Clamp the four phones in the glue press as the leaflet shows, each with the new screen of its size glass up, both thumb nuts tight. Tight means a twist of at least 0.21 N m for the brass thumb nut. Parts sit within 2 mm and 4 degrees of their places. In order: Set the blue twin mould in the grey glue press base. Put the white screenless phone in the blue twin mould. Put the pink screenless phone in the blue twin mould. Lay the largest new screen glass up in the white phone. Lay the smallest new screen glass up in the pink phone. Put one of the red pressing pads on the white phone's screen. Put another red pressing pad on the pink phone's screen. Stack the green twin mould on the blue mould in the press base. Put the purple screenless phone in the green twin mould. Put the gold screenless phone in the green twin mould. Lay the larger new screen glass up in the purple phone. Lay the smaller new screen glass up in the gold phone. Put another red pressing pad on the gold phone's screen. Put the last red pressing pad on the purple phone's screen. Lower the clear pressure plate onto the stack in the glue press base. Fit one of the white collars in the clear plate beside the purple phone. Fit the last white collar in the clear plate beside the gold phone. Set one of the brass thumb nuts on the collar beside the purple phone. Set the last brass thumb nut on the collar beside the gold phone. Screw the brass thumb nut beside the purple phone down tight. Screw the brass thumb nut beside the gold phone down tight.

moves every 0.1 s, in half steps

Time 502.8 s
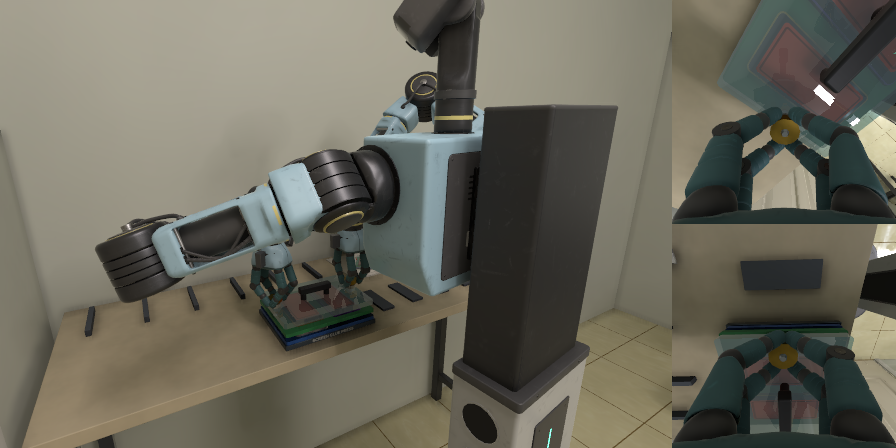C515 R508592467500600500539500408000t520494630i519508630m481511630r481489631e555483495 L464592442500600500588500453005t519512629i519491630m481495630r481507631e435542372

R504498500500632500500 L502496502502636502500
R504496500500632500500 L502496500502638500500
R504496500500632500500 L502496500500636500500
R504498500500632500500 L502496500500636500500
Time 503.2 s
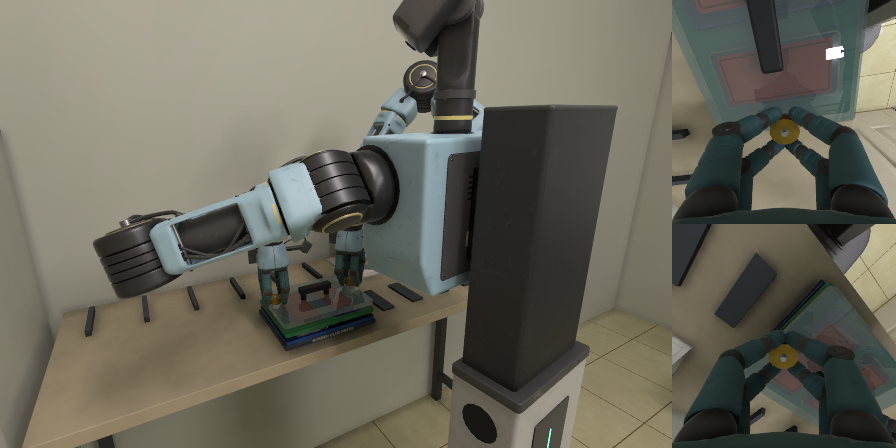C515 R508592467500600500462500408000t520495629i519508630m481511631r481490631e553478488 L464592443500600500525500403006t519512629i519490630m481495630r481507631e435540372

R504498500500630500500 L502496500500632502500
R504496500500596500500 L502496500500598500500
R504496500500554500500 L502496498500554500500
L502496500500520500500
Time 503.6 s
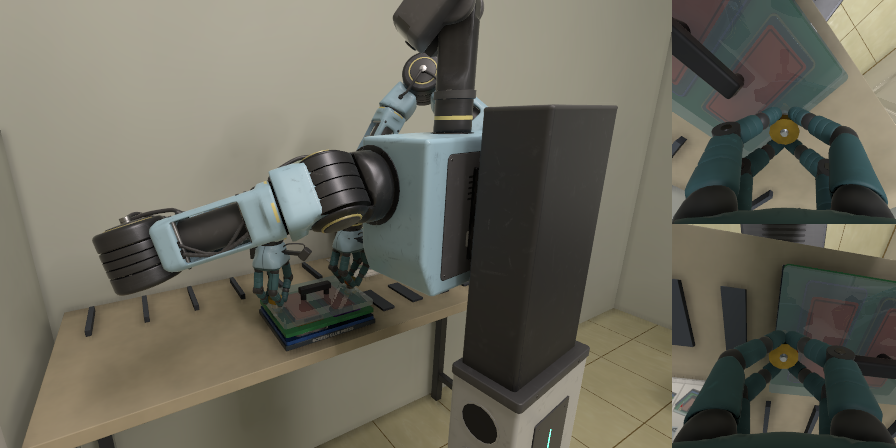C515 R508592467500600500420500440000t520495629i519508630m481511631r481490630e551475480 L465592443500600500472500404006t519512629i519490630m481495630r481507631e434539373

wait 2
Li500510496r500489495
Rt499501499i500496498m500492497r500506497 Lt499498499i500507497m500505497r500493496
Rt499494501i500503500m500500499r500499499 Lt499503501i500499499m500496500r500502499
Rt499487501i500510501m500506500r500492500 Lt499507502i500492501m500488501r500510501
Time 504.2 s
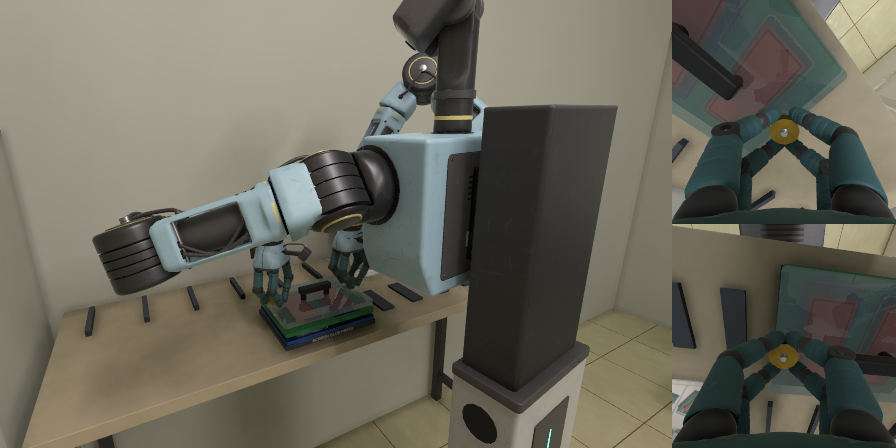C515 R508592467500600500420500440001t519492630i519510630m481513631r481489630e551475480 L465592443500600500471500404008t519513630i519489630m481493630r481508630e434539373

Rt499487502i500511501m500507500r500491501 Lt499507502i500491501m500486501r500512501
Rt499488501i500510501m500507500r500491501 Lt500506501i500491501m500486501r500512501
Rt500495500i500505500r500495500 Lm500493500r500506500
Rt500499500i500501500m500502500r500498500 Lt500501500i500498500m500498500r500502500
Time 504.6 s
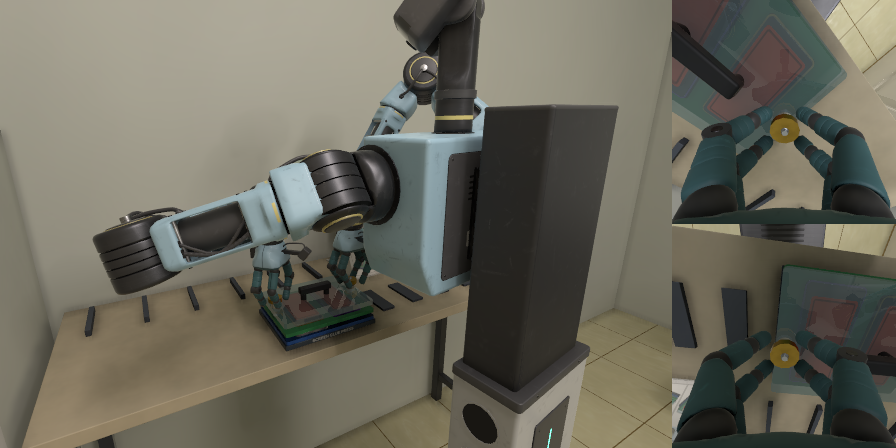C515 R508592467500600500420500440024t518479631i519520631m481519631r481480631e551475480 L464592443500600500471500404024t519520631i519480631m481480631r481520631e434539373

Lt500499500m500501500
R504500498m500499500r500501500 L502500498i500501500
R504502498500496500500t500501500 L502500498500496500500
R504502500500464500500 L502500498500464500500
R502500500500420500500 L502500500500420500500
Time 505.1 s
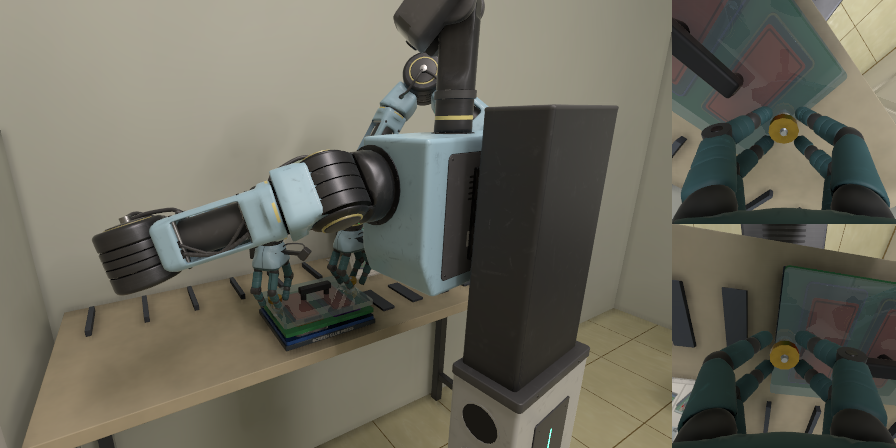C515 R508592467500600500421500439023t519480631i519519631m481519631r481480631e551475481 L464592443500600500473500404023t519519631i519480631m481480631r481520631e434539372

R502500500500386500500 L502500500500386500500
R502500500500372500500 L504500500500372500500
R502500500500368500500 L504498500500368500500
R502498500500368500500 L504498500500366500500
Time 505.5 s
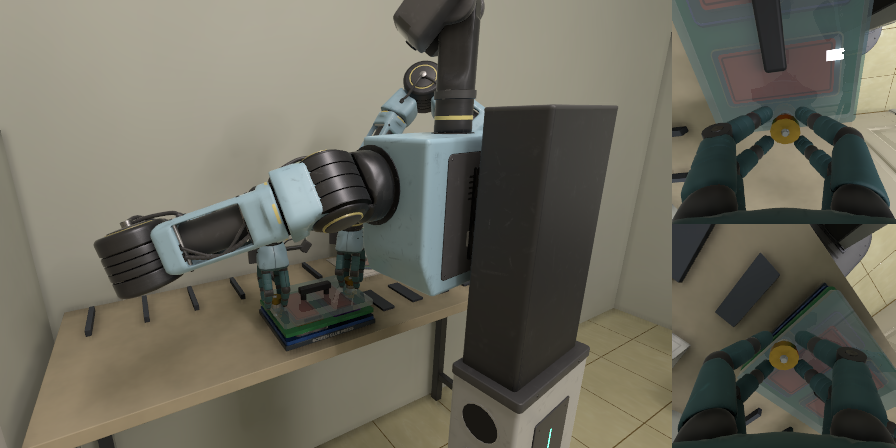C515 R508592467500600500485500401022t519481631i519519631m481519631r481481631e553479489 L464592443500600500547500412022t519519631i519480631m481481631r481520631e435541372

R502498500500368500500 L502498498500366500500
R502498500500368500500 L502498500500366500500
R502500500500366500500 L502500498500366500500
R502500500500366502500 L502498500500366500500
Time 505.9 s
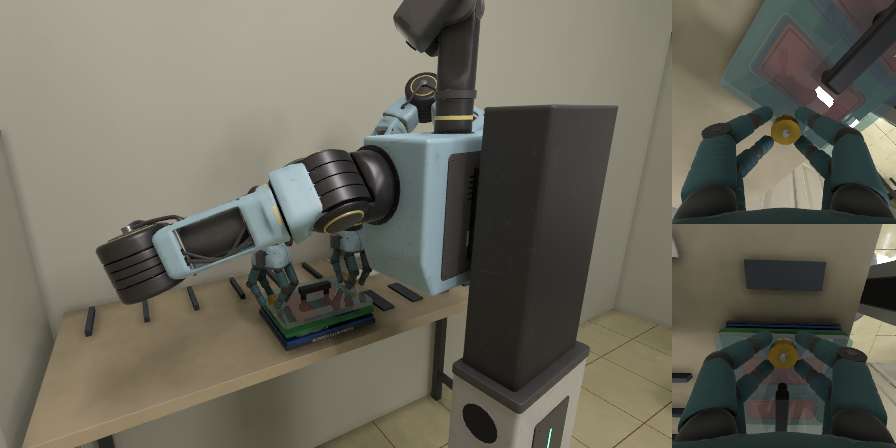C515 R508592467501600500561499421022t519481631i519519631m481519631r481481631e556485497 L464592443500600500596500473022t519519631i519480631m481481631r481520631e435542372

R502500500500366502500 L502500500500368500500
R504500498500368502500 L504498500500368500500
R504498498500368500500 L504498500500368500500
R504498500502368500500 L504498498500366500500e502506500
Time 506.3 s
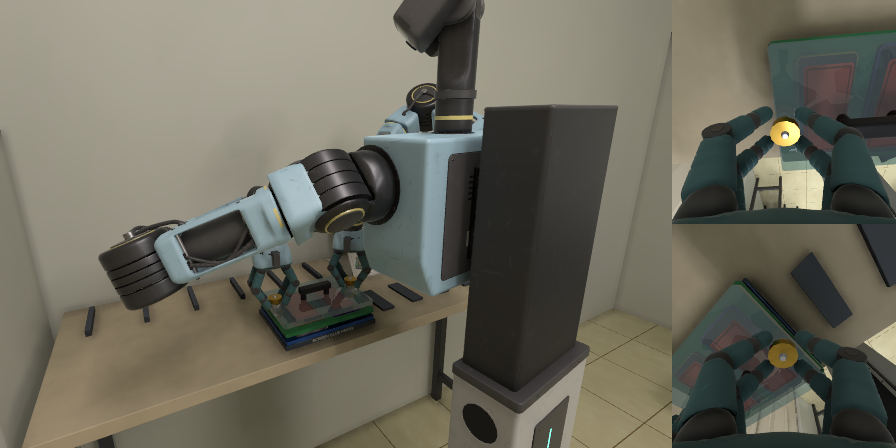C515 R508592467500600499599500489022t519481631i519519631m481519631r481481631e558490502 L464592443500600501586499550022t519519631i519481631m481481631r481520631e436544372

R502498500502368500500 L502500498500366500500
R502500500500368500500 L502500498500366500500
R502500498500366500500e506520514 L502498500500366500500
R502500500500366500500 L502498500500366500500
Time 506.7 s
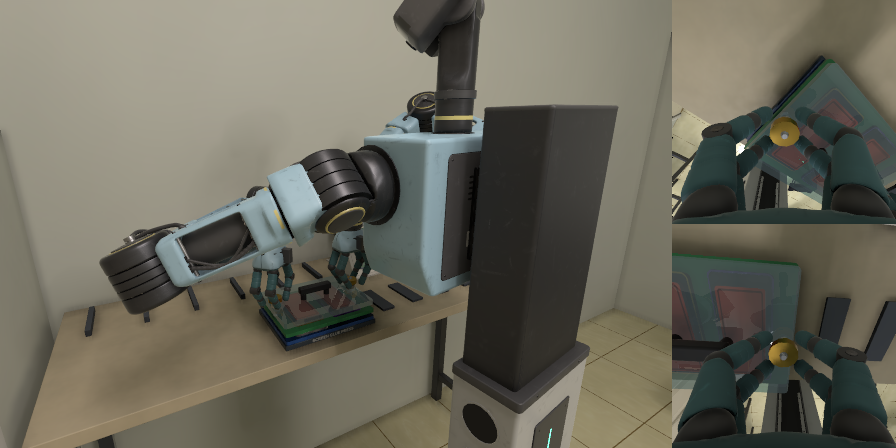C515 R508592467501600500583499556022t519481631i519519631m481519631r481481631e559494505 L464592443500600501533499594022t519519631i519481631m481481631r481520631e437546372

R502500500500366502500 L502498500500366500500
R502498500500368500500 L502500500500368500500
R504500500500368500500e506514510 L504500500498368500500
R504500500500368500500 L504500500500368498500
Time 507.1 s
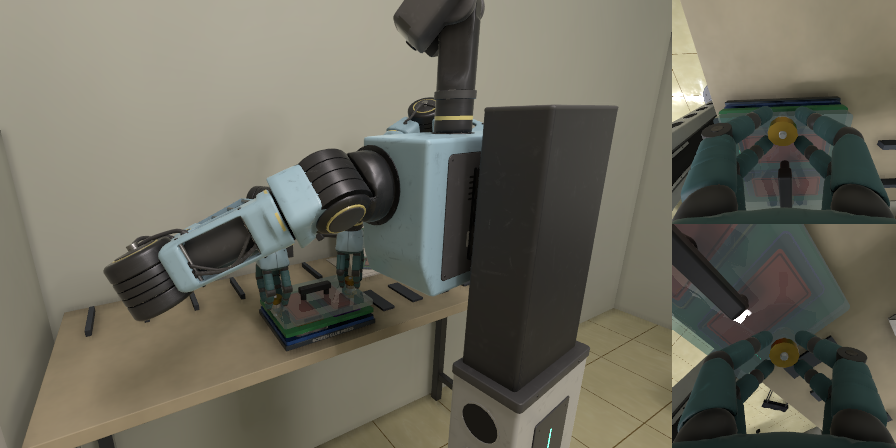C515 R508592467500600500507500600022t519481631i519519631m481519631r481481631e560497507 L464592443500600501446499584022t519519631i519481631m481481631r481520631e438548372

R502500500500366500500 L502498500500366498500
R502498500500366500500 L502498498500366500500
R502498500500368500500 L502498500498366500500
R502500498500368500500e504510506 L504500500498366500500
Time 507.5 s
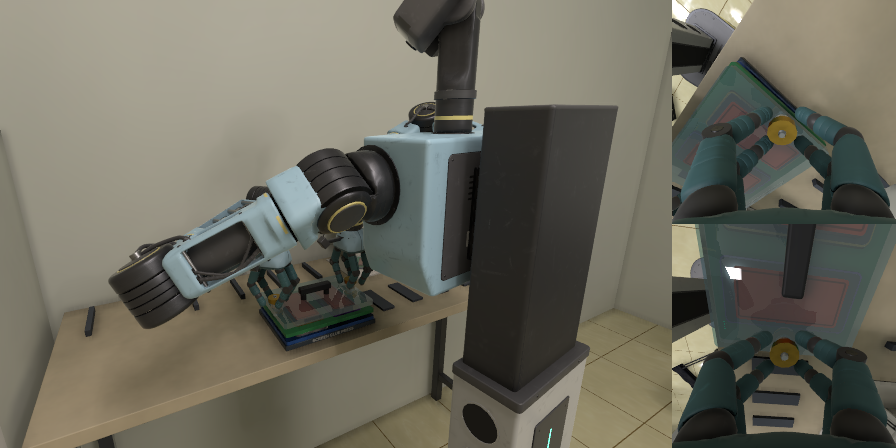C515 R508592467500600500433500574022t519481631i519519631m481519631r481481631e561500509 L464592443500600501402500519022t519519631i519481631m481481631r481520631e439551372

R502500500500368500500 L502500500500366500500
R502500500500366500500t500503500i500497500m500497500r500503500 L502498500500368500500t500496500i500504500m500503500r500496500
R502498500500366500500t500505500i500496500m500496500r500504500 L502498498500368500500t500494500i500506500m500505500r500495500
R504500498500370500500i500496500m500496500r500504500 L502498500500370500500r500495500
